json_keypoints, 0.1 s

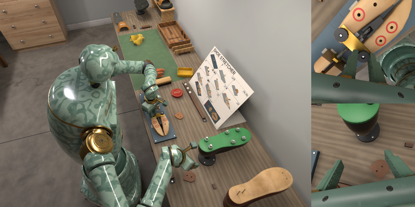R 474 -245 120, 50 29 -82, 50 -87 0, 84. L 348 82 70, 1 0 -100, -75 -66 -1, 21. Base. Camera 292 -664 1015, 7 66 -75, 99 -15 -4
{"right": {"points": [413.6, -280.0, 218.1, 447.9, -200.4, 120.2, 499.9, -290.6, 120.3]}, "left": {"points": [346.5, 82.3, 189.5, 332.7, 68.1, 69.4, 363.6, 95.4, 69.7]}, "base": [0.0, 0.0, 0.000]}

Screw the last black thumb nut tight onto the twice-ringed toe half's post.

{"right": {"points": [413.7, -280.0, 217.9, 448.0, -200.4, 120.0, 500.0, -290.6, 120.1]}, "left": {"points": [346.4, 81.6, 189.1, 339.8, 76.4, 69.0, 357.1, 86.5, 69.3]}}
